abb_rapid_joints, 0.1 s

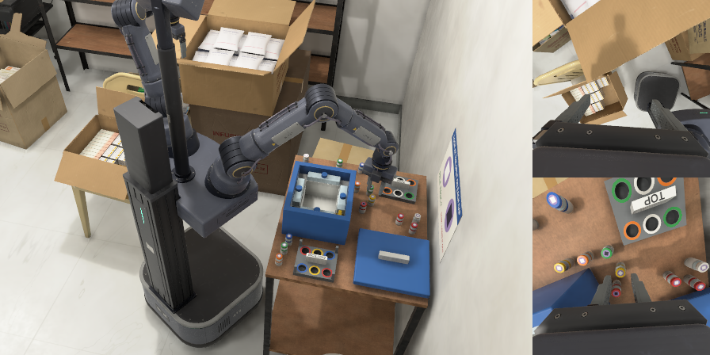R joints 26 38 -18 80 -6 51 -51, 447 -521 86, 1 0 -100, 26 -97 1, 35. L joints 28 -3 -4 98 -18 74 -29, 311 455 292, 0 0 -100, 0 -100 0, 110. Torso joints 512. Base. Camera -754 -1111 1436, 51 48 -72, 71 -71 2
T_ROB_R: MoveAbsJ [25.7,37.5,-17.9,79.7,-5.9,51.0,-50.8], vmax, fine, tool0;
T_ROB_R: g_MoveTo 34.7;
T_ROB_L: MoveAbsJ [28.5,-2.5,-3.9,98.5,-17.7,73.8,-28.9], vmax, fine, tool0;
T_ROB_L: g_MoveTo 110.0;
Set_torso [512.0];
Set_base [0.0,0.0,0.0];

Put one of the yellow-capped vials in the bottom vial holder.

T_ROB_R: MoveAbsJ [25.9,37.8,-17.9,79.9,-5.9,50.4,-50.9], vmax, fine, tool0;
